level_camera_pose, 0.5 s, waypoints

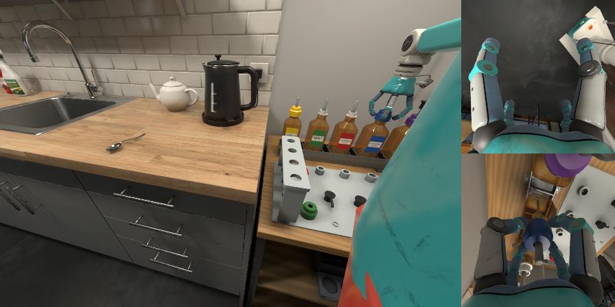R 551 205 571, 0 100 0, -67 0 -74, 45, tips 0 -29 123, 29 0 123, 0 29 123, -29 0 123. L -530 125 -26, 0 100 0, 68 0 73, 126, tips 0 73 123, 73 0 123, 0 -73 123, -73 0 123. Base. Head -47 33. Camera 415, 0 54 84, 100 0 0
R638551393500600500433500426045t500500500i500500500m500500500r500500500 L367531243500600500568500573126t500500500i500500500m500500500r500500500 B500500500 E500500

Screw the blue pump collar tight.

R638551393500600500434500425027t500506499i492500498m500491498r508500498 L368531243 B501500500
